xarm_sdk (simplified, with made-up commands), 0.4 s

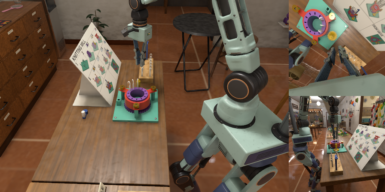R 268 -433 1036, 0 0 -100, 59 -81 0, 14. Base. Camera 532 463 1573, -24 -74 -63, -95 30 0
arm.set_servo_cartesian([267.8, -432.7, 1035.7, -179.9, -0.1, 35.9])
arm.set_gripper_position(86)
base.move(0.0, 0.0, 0.0)

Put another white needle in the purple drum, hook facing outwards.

arm.set_servo_cartesian([223.7, -531.4, 1009.3, -180.0, 0.1, -5.2])
